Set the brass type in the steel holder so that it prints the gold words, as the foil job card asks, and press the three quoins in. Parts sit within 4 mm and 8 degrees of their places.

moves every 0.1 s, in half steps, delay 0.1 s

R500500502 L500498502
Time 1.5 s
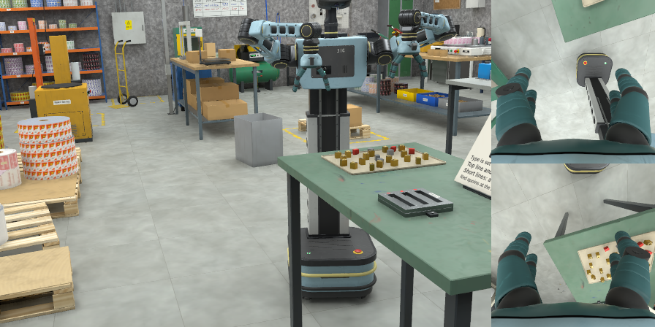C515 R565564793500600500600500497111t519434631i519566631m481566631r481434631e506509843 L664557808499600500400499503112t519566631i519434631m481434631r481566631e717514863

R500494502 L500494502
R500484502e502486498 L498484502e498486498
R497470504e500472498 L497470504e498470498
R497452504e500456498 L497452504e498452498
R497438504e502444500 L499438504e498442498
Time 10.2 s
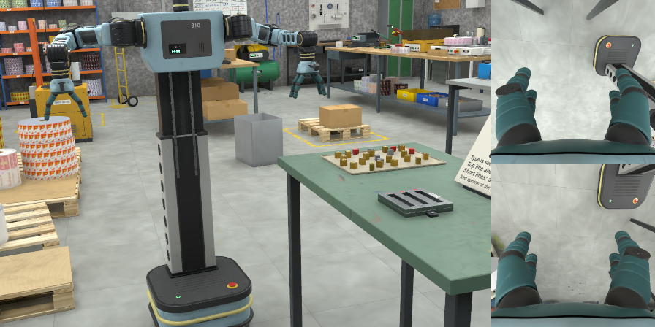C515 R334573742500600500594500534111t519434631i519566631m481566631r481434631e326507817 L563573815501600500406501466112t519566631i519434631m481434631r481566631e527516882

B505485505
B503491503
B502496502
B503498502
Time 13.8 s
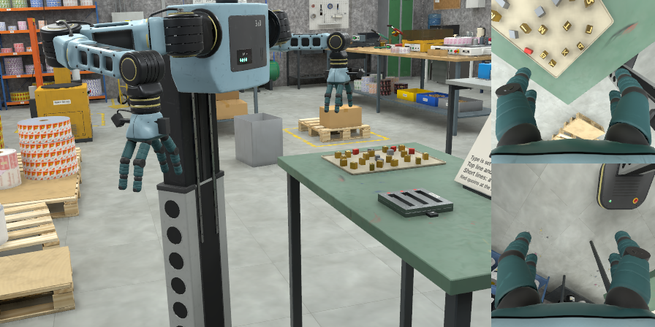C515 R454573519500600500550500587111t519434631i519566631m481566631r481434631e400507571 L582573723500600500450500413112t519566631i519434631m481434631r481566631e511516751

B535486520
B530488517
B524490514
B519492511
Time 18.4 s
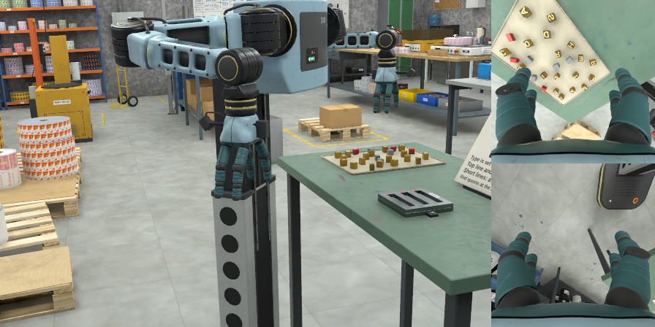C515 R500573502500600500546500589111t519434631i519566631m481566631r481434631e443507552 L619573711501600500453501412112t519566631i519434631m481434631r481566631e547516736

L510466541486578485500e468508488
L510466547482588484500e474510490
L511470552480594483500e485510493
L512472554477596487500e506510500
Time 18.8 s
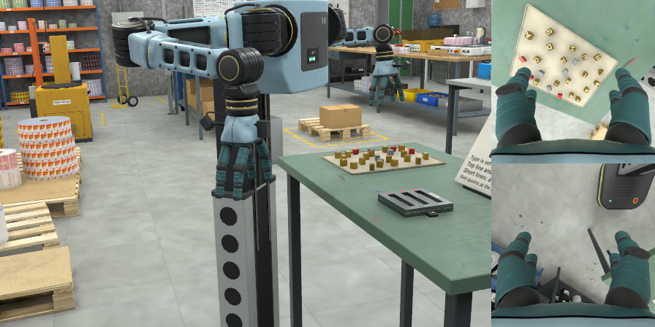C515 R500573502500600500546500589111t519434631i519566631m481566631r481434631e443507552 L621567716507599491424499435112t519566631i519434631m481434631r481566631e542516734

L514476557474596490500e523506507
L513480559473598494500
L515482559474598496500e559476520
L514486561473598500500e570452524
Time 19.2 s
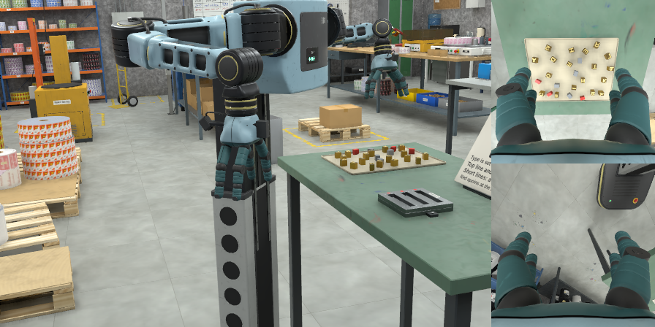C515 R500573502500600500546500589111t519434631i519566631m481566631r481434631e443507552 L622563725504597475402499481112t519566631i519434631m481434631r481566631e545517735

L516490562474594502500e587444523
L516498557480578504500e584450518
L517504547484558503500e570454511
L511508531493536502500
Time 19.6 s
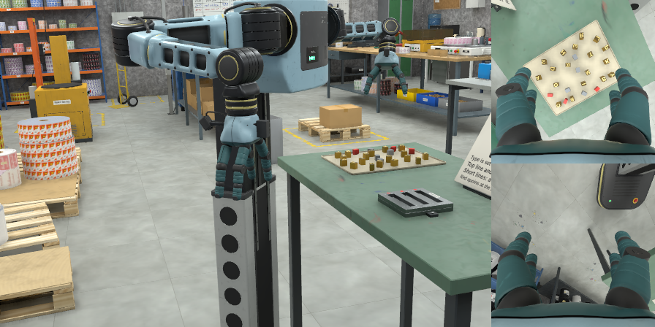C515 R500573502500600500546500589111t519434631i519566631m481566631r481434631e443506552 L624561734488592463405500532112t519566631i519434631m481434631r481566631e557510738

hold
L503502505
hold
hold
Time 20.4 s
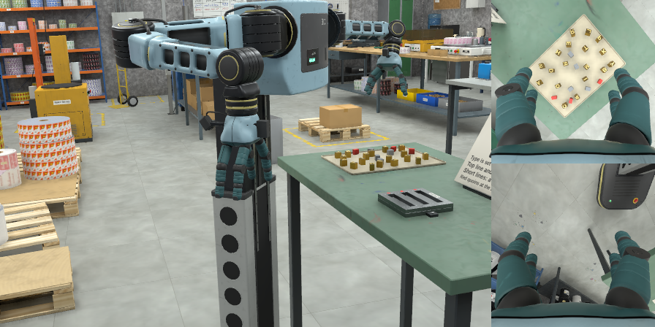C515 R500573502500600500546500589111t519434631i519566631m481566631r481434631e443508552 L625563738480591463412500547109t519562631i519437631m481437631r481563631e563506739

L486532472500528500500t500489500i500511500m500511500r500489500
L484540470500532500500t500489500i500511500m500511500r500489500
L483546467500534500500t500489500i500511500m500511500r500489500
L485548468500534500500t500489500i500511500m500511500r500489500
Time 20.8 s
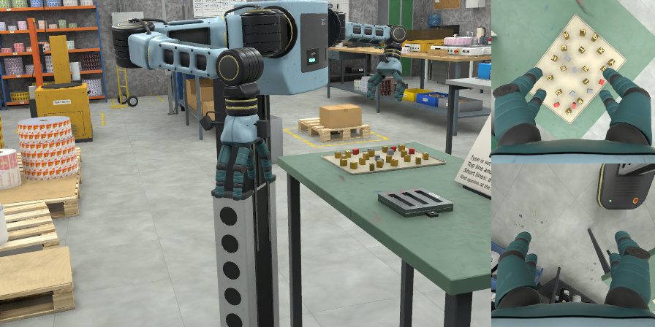C515 R500573502500600500546500589111t519434631i519566631m481566631r481434631e443508552 L623568735475591466420500560079t519547631i519451631m481451631r481549631e563506739

L484548470500534500500t500489500i500511500m500511500r500489500
L484548470500534500500t500489500i500511500m500511500r500489500
L484548470500534500500t500488500i500511500m500511500r500489500
L484550470500532500500t500488500i500512500m500512500r500488500
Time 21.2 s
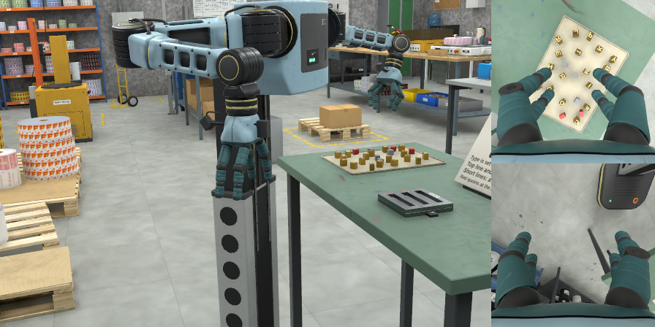C515 R500573502500600500546500589111t519434631i519566631m481566631r481434631e443508552 L620575731470591471431500572056t519535631i519463632m481463632r481537632e564507739

L486550471500532500500t500492500i500512500m500512500r500488500e511506499
L486550472500530500500t500494500i500506500m500506500r500494500e511510499
L486550472500530500500i500506499m500506499r500494499
L486550472500530500500t500496498i500506498m500506498r500494498
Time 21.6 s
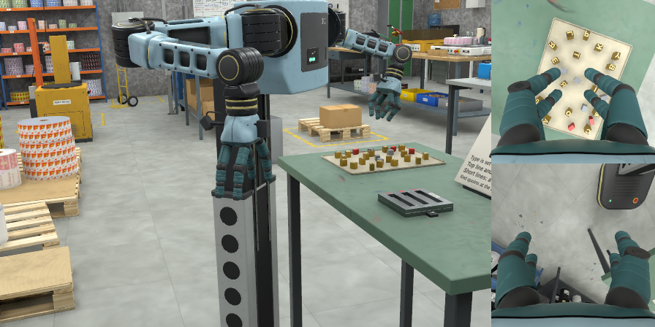C515 R500573502500600500546500589111t519434631i519566631m481566631r481434631e443507552 L618584726464591477446500584031t519522631i519475632m481475632r481525632e566507739

L487550473500530500500t500491497i500513496m500513496r500487496
L487550473500530500500t500497499i500503499m500503499r500497499
L487550473500530500500t500496499i500507498m500507498r500493498
L487552475501530498500t500505502i500495502m500495502r500505502
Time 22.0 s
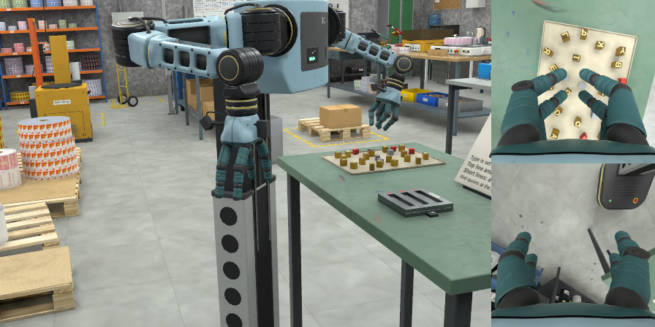C515 R500573502500600500546500589111t519434631i519566631m481566631r481434631e443507552 L616592722461591483461500592017t519516629i519483629m481483629r481517629e569508739

L487552475501528498500
L489552476501524498500i500495502m500495502r500505502
L489550476500520500500
L491546481500514500500
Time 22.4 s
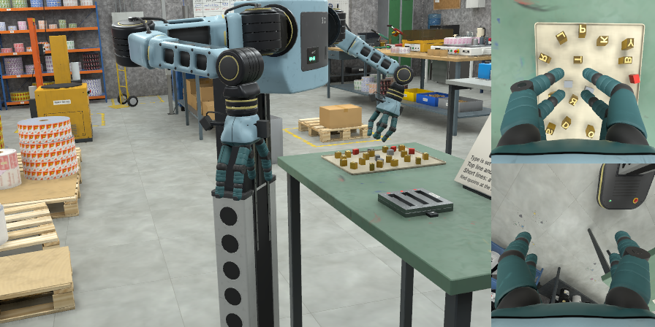C515 R500573502500600500546500589111t519434631i519566631m481566631r481434631e443507552 L614599718459591489474500596024t519520631i519480631m481480631r481520631e574508738

L492538485
hold
L497512495
hold
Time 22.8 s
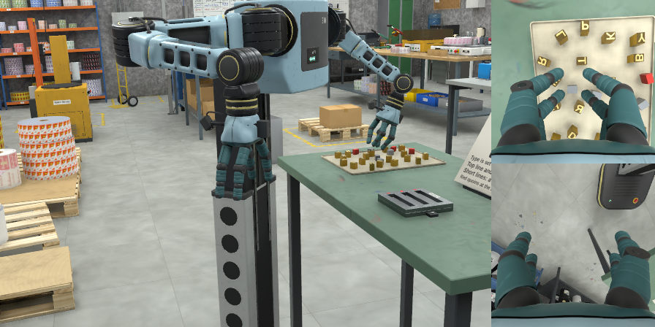C515 R500573502500600500546500589111t519434631i519566631m481566631r481434631e443507552 L612606716459591492480500598025t519521631i519479631m481479631r481521631e578508738

hold
hold
L503522499498494499500
L504542499498488499500e543496490
L504556501500488500500e555496486
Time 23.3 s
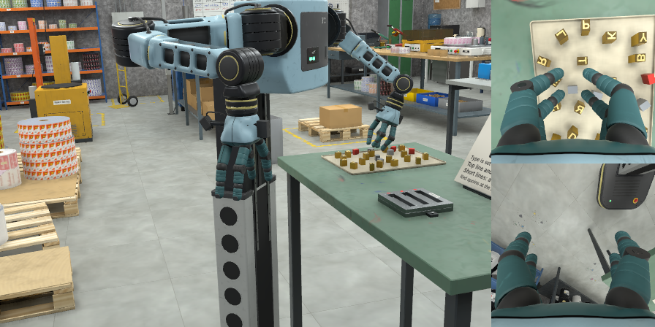C515 R500573502500600500546500589111t519434631i519566631m481566631r481434631e443507552 L612607716459591491479500598025t519521631i519479631m481479631r481521631e579508738

L504556501e560494483
L502546501500496500500e549498484
L501534498
hold
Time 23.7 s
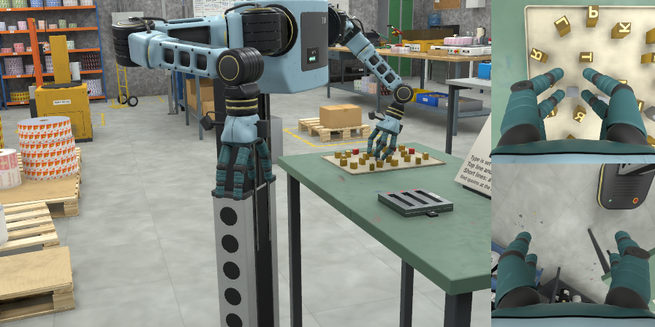C515 R500573502500600500546500589111t519434631i519566631m481566631r481434631e443507552 L613615716459590489474500597025t519521631i519479631m481479631r481521631e588508735

hold
hold
L500502500t500495500i500505500m500505500r500495500
Lt500491497i500512496m500512496r500488496
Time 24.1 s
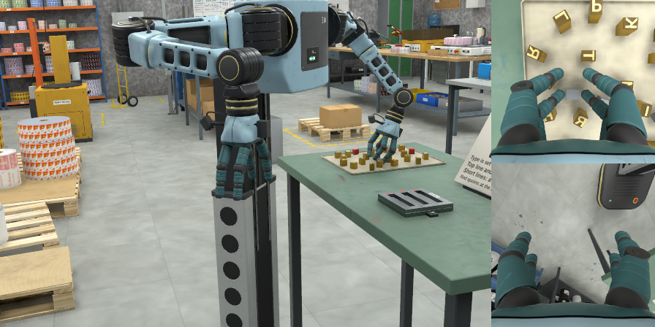C515 R500573502500600500546500589111t519434631i519566631m481566631r481434631e443507552 L613618716459591488474500597025t519521631i519479631m481479631r481521631e590508734

L500500500t500496500i500504500m500504500r500496500
Lt500491497i500513495m500514495r500486495
Lt500484493i500523488m500528486r500472486
Lt500484491i500524486m500530484r500471484
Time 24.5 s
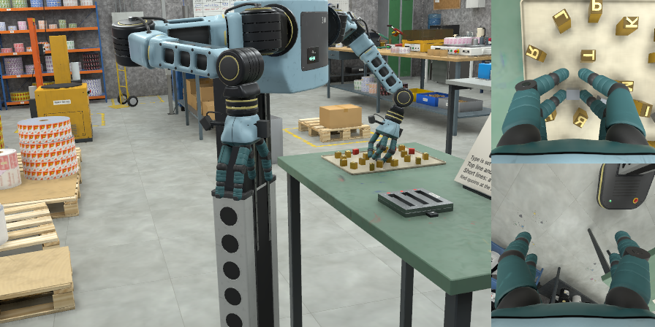C515 R500573502500600500546500589111t519434631i519566631m481566631r481434631e443507552 L613618716459591488474500597009t519513630i519488629m481483631r481517631e590508734

Lt500508504i500489505m500500501r500500501
Lt500509504
hold
Li500494502m500502500r500498500
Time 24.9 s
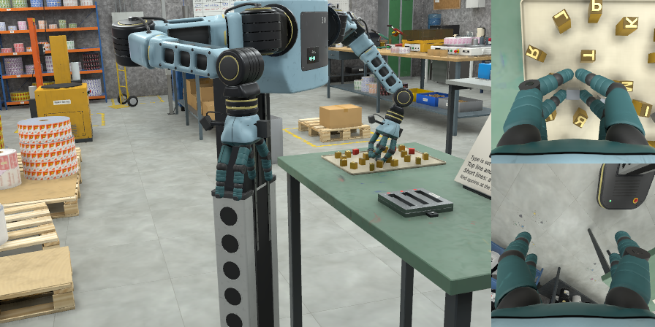C515 R500573502500600500546500589111t519434631i519566631m481566631r481434631e443507552 L613618716459591488474500597006t519512630i519490629m481483632r481517631e590508734

hold
Lm500503499r500497499
hold
L500498500
L500488500m500504499r500496499
L500476500
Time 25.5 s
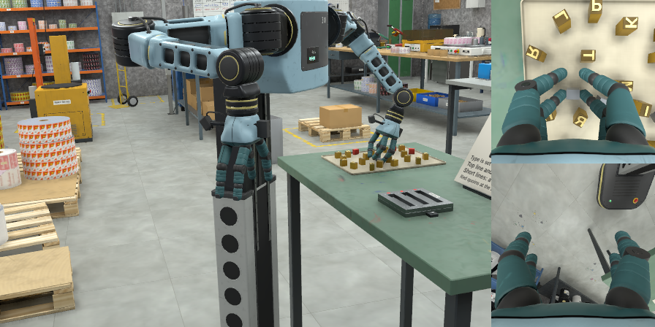C515 R500573502500600500546500589111t519434631i519566631m481566631r481434631e443507552 L613618716459591488474500596015t519516631i519484631m481483632r481517632e590508734

L498458499e473482513
L499444491500504500500m500504498
L502442448502522501500m500505498r500495498
L508450400504542501500
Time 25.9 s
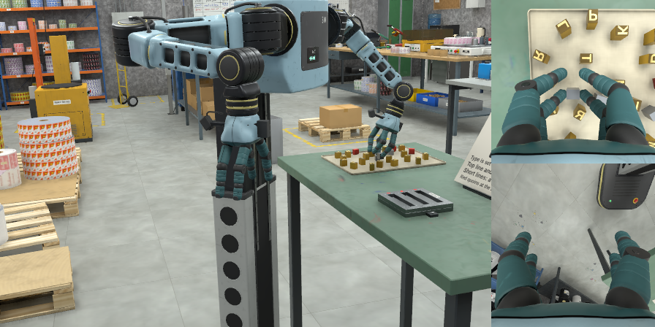C515 R500573502500600500546500589111t519434631i519566631m481566631r481434631e443507552 L613611715459591489475501597015t519516631i519484631m481483631r481517632e587506736

L511462357506560500500
L515472339506568500500
L513480330504572499500m500505498r500494498
L514486328504572499500
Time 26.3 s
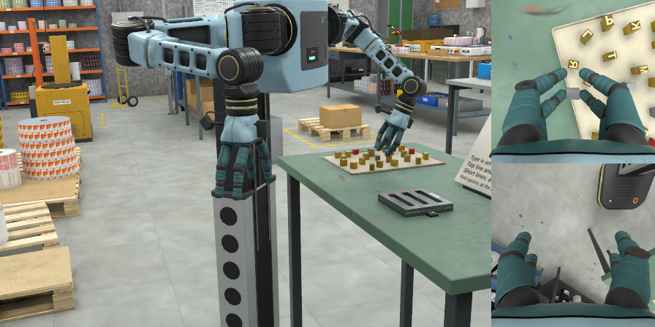C515 R500573502500600500546500589111t519434631i519566631m481566631r481434631e443506552 L615605695458591505505497600015t519516631i519484631m481483631r481517631e593506733

L514490328504572499500m500506498
L514492328505572497500r500494498
L514494326503572497500
L514496326503572497500r500493498e606536334
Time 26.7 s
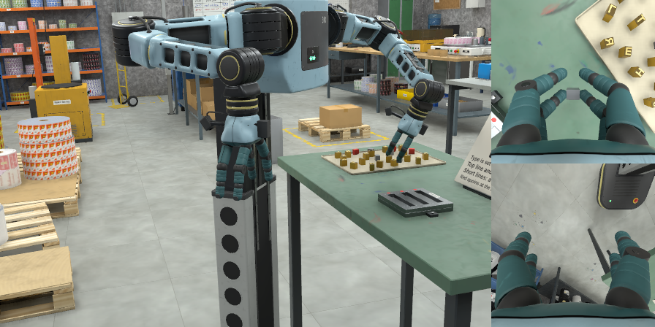C515 R500573502500600500546500589111t519434631i519566631m481566631r481434631e443506552 L617604672463590521539494592015t519516631i519484631m481483631r481517631e613512719

L512500328503572497500m500507498e589530322
L512500328504572495500e569524314
L511504330502572494500e544524311
L514506328500572494500r500493498e522522314
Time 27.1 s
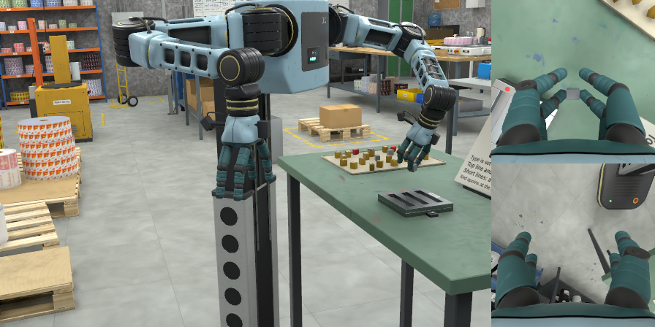C515 R500573502500600500546500589111t519434631i519566631m481566631r481434631e443507552 L621604642477590538574491566015t519516631i519484631m481483631r481517631e629518692

L513510330500572494500m500508498e501522316
L514512335500568494500r500492497e482520323
L511516357499550496500
L509518385
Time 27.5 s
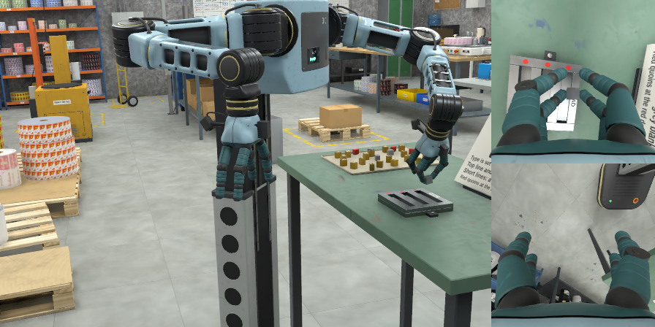C515 R500573502500600500546500589111t519434631i519566631m481566631r481434631e443507552 L623606618493590544592488538015t519516631i519484631m481484631r481517631e631522662

L504516428
hold
Lm500509497
Lr500492497
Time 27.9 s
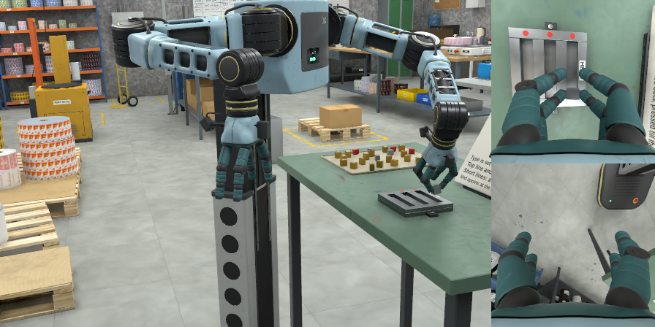C515 R500573502500600500546500589111t519434631i519566631m481566631r481434631e443507552 L625608603500590544596488526015t519516631i519484631m481483632r481516631e627524647

hold
hold
Lm500510497
Lr500491497
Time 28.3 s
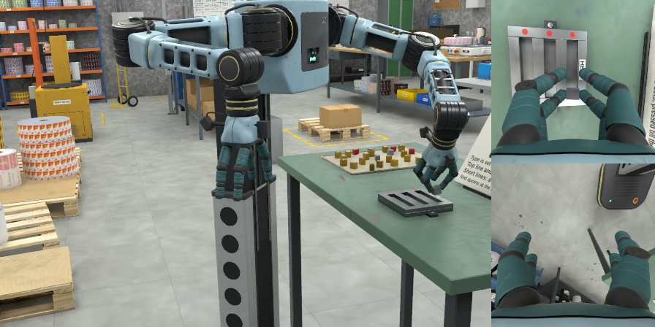C515 R500573502500600500546500589111t519434631i519566631m481566631r481434631e443507552 L625608603500590544596488526015t519516631i519484631m481483632r481516631e627525647

hold
L501498504m500510496
hold
hold
L499498504
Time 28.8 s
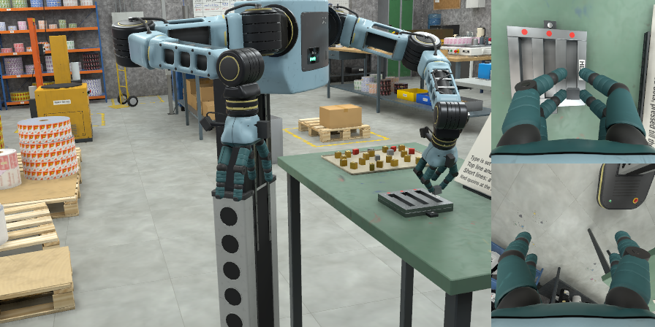C515 R500573502500600500546500589111t519434631i519566631m481566631r481434631e443507552 L625608603500590544596488526015t519516631i519484631m481484631r481516631e627525647

Lr500490497
Lm500510496
hold
L499502502
L502506501r500489497
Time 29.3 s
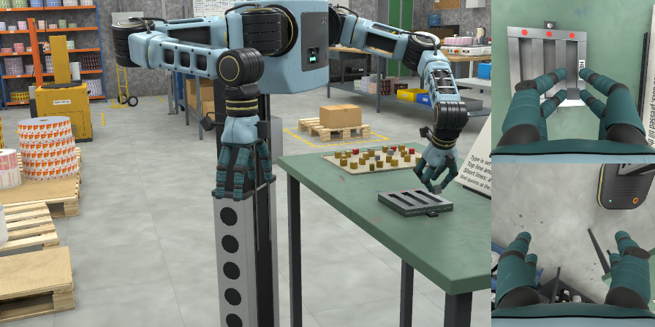C515 R500573502500600500546500589111t519434631i519566631m481566631r481434631e443507552 L625608603500590544596487526015t519516631i519484631m481484631r481517631e627524648

L503510499m500510496
L503512497499500502500
L503512499r500489496
L503514499
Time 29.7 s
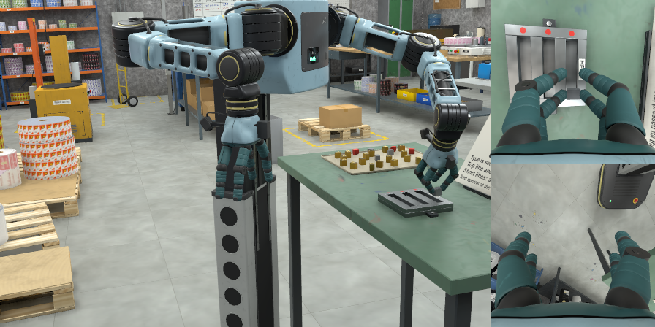C515 R500573502500600500546500589111t519434631i519566631m481566631r481434631e443507552 L625609603500590544596488526015t519516631i519484631m481484631r481517632e626525647

L502514501
L499514502r500488496
L499512502m500511496
L497510501r500488495
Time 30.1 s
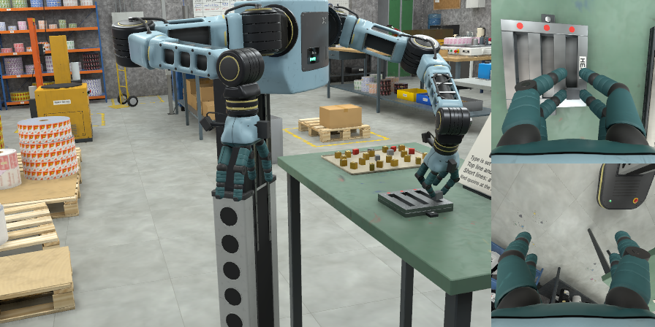C515 R500573502500600500546500589111t519434631i519566631m481566631r481434631e443507552 L626612602499590544596489526015t519516631i519484631m481484631r481516632e625527646

L496506501
L494504500497500501500
L498504499498500508500
L503504499496500513500
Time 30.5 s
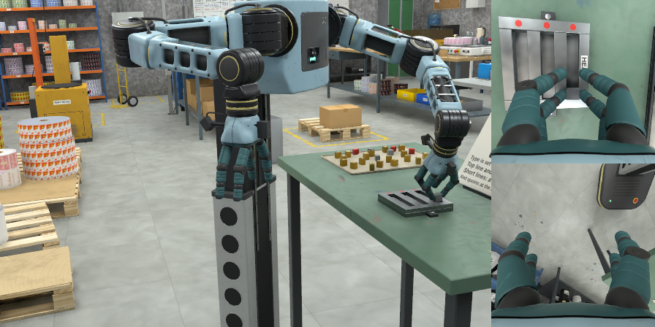C515 R500573502500600500546500589111t519434631i519566631m481566631r481434631e443507552 L625613602499590544596489526015t519516631i519484631m481484631r481516631e625528646

L506504500494500519500m500512497
L506504500494500519500
L506502500
Lm500512496r500487495
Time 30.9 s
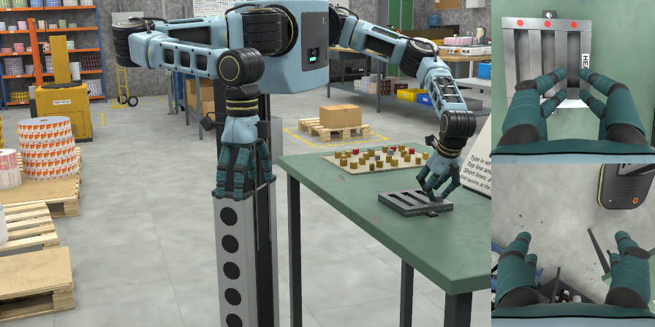C515 R500573502500600500546500589111t519434631i519566631m481566631r481434631e443507552 L626614602491591542596497526015t519516631i519484631m481484632r481516631e625529646

hold
Lm500512495
hold
hold
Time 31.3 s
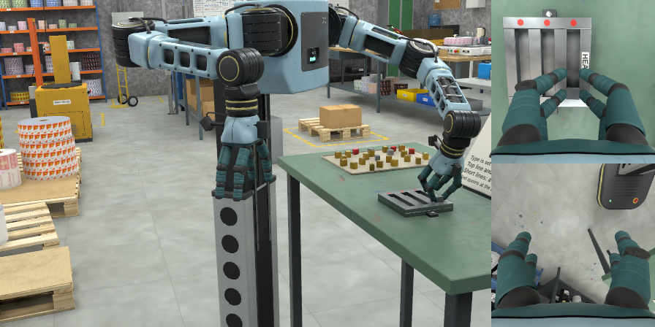C515 R500573502500600500546500589111t519434631i519566631m481566631r481434631e443507552 L626614602489591541597500526015t519516631i519484631m481484632r481516631e625529647

Lt500507500i500493500m500505496r500494496
Lm500504496r500496496
Lm500503496r500497496
Lm500502497r500498497
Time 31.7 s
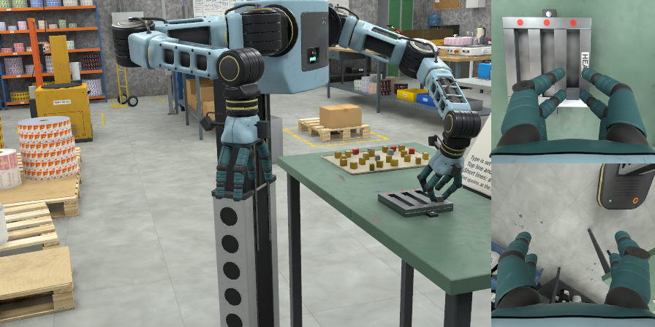C515 R500573502500600500546500589111t519434631i519566631m481566631r481434631e443507552 L626614602489591541597500526025t519521631i519480631m481483630r481516630e625529647

Lm500501498r500499498
Lm500500499r500499500
Lm500500501r500500501
Lm500499501r500501501
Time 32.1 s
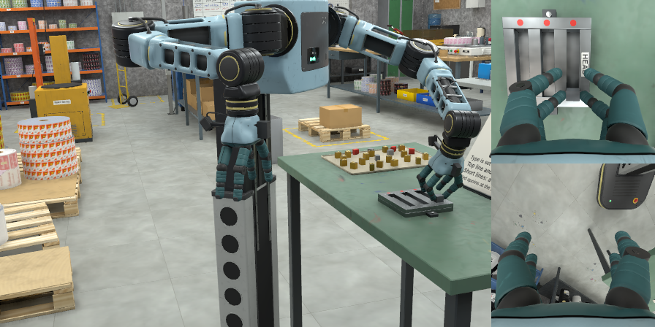C515 R500573502500600500546500589111t519434631i519566631m481566631r481434631e443507552 L626614602489591541597500526029t519522631i519477631m481482628r481517628e625529647

Lm500498502r500503502
Lm500496502r500504502
Lr500504502
L499496504r500503501
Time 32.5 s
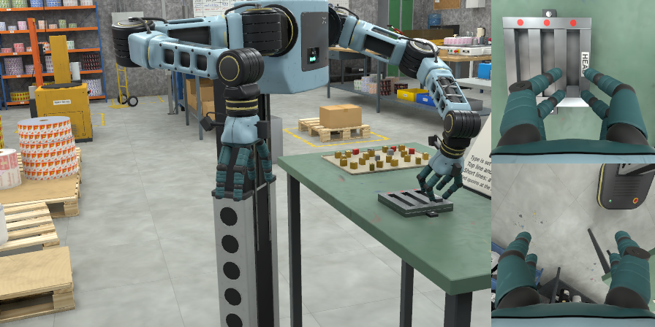C515 R500573502500600500546500589111t519434631i519566631m481566631r481434631e443507552 L626614602489591541597500526029t519523631i519477631m481479631r481520631e625529647

L499488504
L499474504m500499500
L499458502
L499448516500496500500
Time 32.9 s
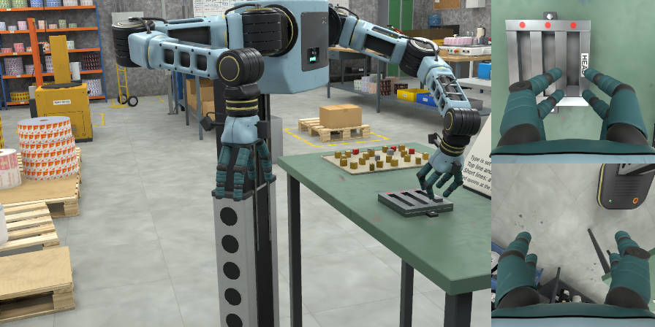C515 R500573502500600500546500589111t519434631i519566631m481566631r481434631e443507552 L626612602489591541597500526029t519523631i519477631m481478631r481522631e625528647

L499448563500482500500e533464569
L500458615499470502500
L500470653499458502500
L499478671499452502500
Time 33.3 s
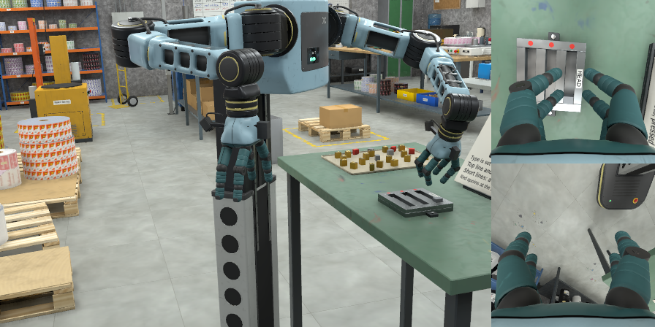C515 R500574501500600500546500589111t519434631i519566631m481566631r481434631e443507552 L626605608487591540595500532029t519523631i519477631m481478631r481522631e630523656

L497484677502450501500
L497488679502448501500e479470676
L497490677502448501500e461466672
L497492677501448503500
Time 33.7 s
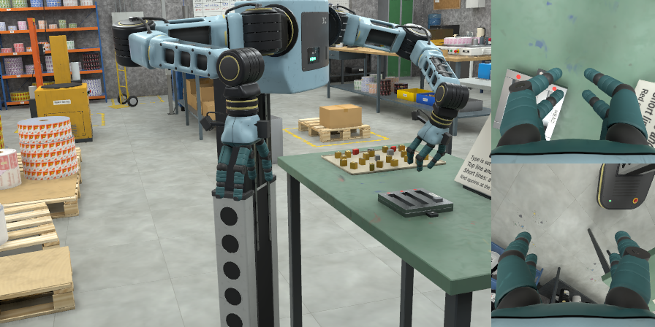C515 R500573502500600500546500589111t519434631i519566631m481566631r481434631e443507552 L626602638476591533581500558029t519523631i519477631m481478631r481522631e631519684

L497494677501448503500
L497496679501448503500
L498498682502448501500
L498498680502450501500
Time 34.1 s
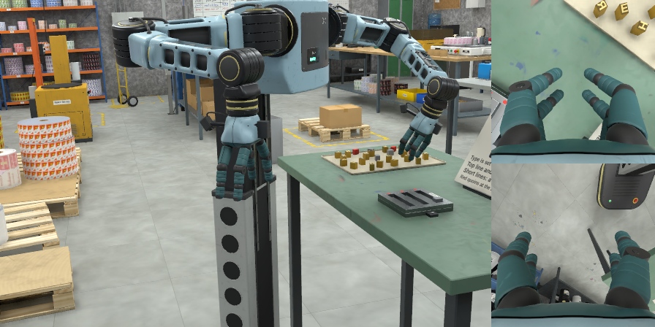C515 R500573502500600500546500589111t519434631i519566631m481566631r481434631e443507552 L626601662468591526564501576029t519523631i519477631m481478631r481522631e620514710

L499500678502450501500
L500500676502450501500
L500502676502448501500
L502502676502448501500
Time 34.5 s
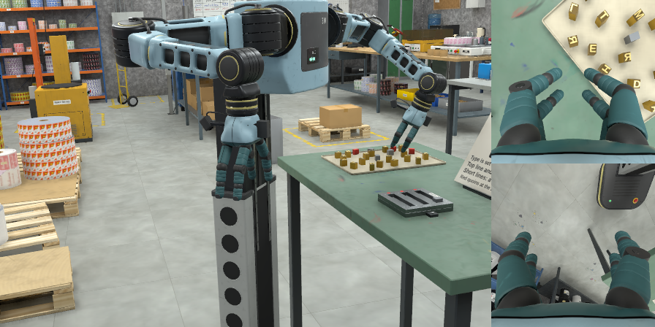C515 R500573502500600500546500589111t519434631i519566631m481566631r481434631e443507552 L626601693461591515538501593029t519523631i519477631m481478631r481522631e604509727

L502504676502450501500
Re502500501 L503506677503450499500e446488525
L503508677503450499500e464494514
L504510675503450499500e482504505
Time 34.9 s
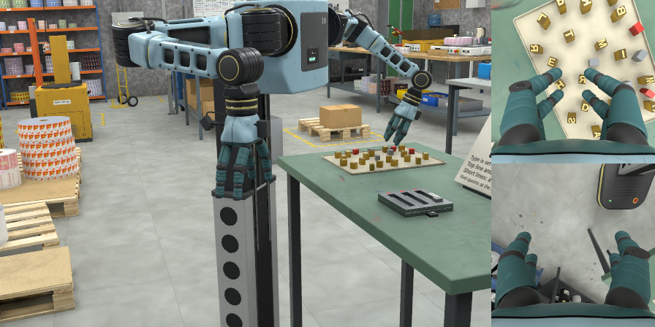C515 R500573502500600500546500589111t519434631i519566631m481566631r481434631e443507552 L626602720458591503511501599029t519523631i519477631m481478631r481522631e592506733

L504512675502452501500
L505514665502458501500
L506516642503472499500
L505516611
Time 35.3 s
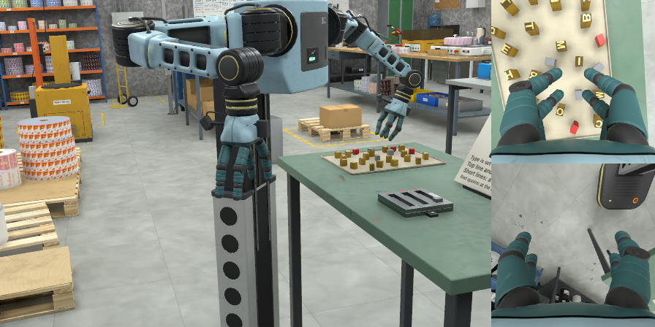C515 R500573502500600500546500589111t519434631i519566631m481566631r481434631e443507552 L626604744457590493487501599029t519523631i519477631m481478631r481522631e592507734

L506512569
hold
hold
hold
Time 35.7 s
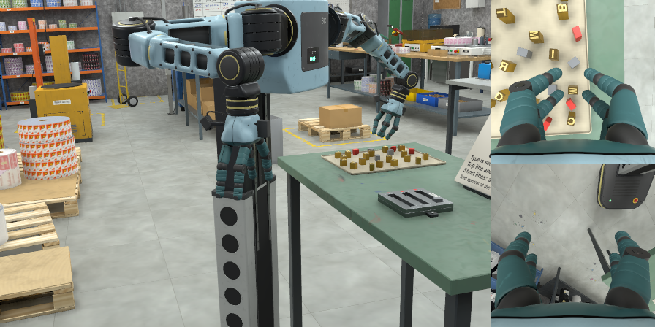C515 R500573502500600500546500589111t519434631i519566631m481566631r481434631e443507552 L627606759459591491481501598029t519523631i519477631m481478631r481522631e599510730

hold
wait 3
L499498496
hold
L499498496
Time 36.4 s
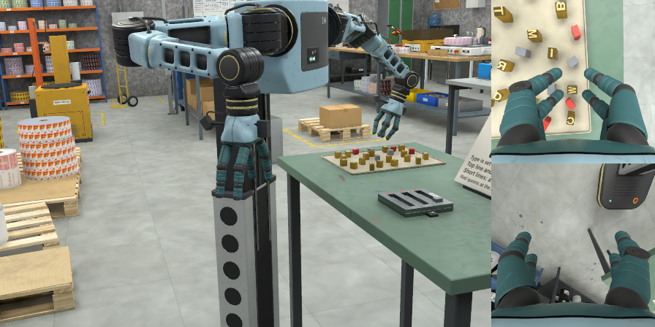C515 R500573502500600500546500589111t519434631i519566631m481566631r481434631e443507552 L627606759459591492481500598029t519523631i519477631m481478631r481522631e599510730

hold
hold
L499502497
L501518498
L501536498
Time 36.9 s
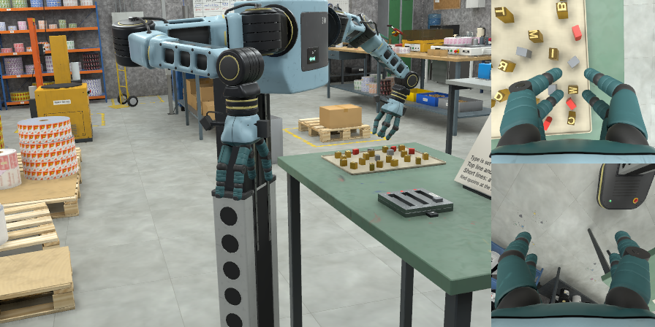C515 R500573502500600500546500589111t519434631i519566631m481566631r481434631e443507552 L627606758459591492481500598029t519523631i519477631m481478631r481522631e599510730

L502550501
L503552499e532542470
L503544499
L499534497
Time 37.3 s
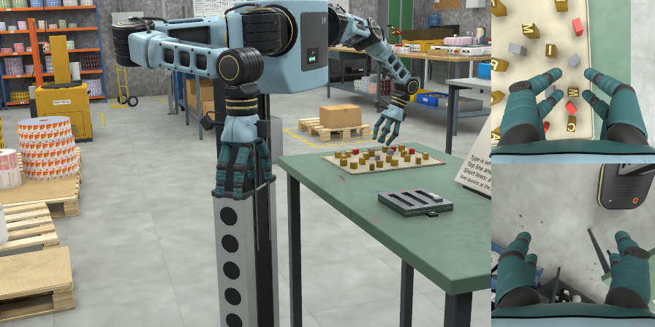C515 R500573502500600500546500589111t519434631i519566631m481566631r481434631e443507552 L627613758459591492481500598029t519523631i519477631m481478631r481522631e604514726

L496522499500498500500
hold
hold
Lt500495500i500505500m500505500r500495500
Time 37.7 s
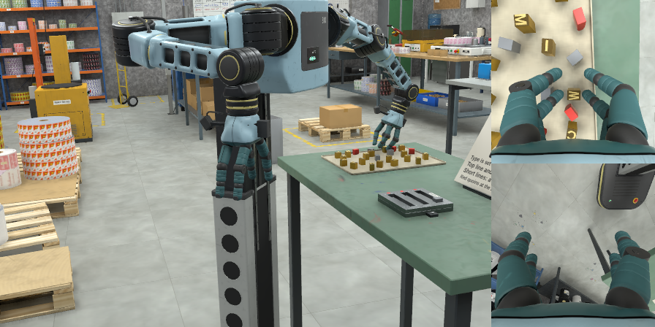C515 R500573502500600500546500589111t519434631i519566631m481566631r481434631e443507552 L627617758458591492481500598029t519523631i519477631m481478631r481522631e606519724

hold
Lt500495500i500505500m500505500r500495500
Lt500497499i500504499m500504499r500495499
Lt500490496i500516494m500515494r500484494
